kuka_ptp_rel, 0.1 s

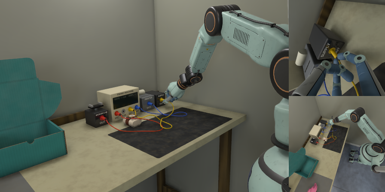R joints 30 57 74 99 25 63, 701 -313 44, 76 -1 -64, -64 1 -76, 16, tips 0 28 100, 9 5 142, -7 4 141. Torso joints 290. Base. Camera -155 630 391, 71 -66 -24, -69 -73 -5

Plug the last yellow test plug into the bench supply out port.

PTP_REL {A1 0.01, A2 -0.07, A3 0.13, A4 0.14, A5 0.02, A6 -0.15}
GRIP(14.9)
SET_index({index_x -0.1, index_y 1.3, index_z 0.3})
SET_middle({middle_x 0.0, middle_y 1.7, middle_z 0.9})
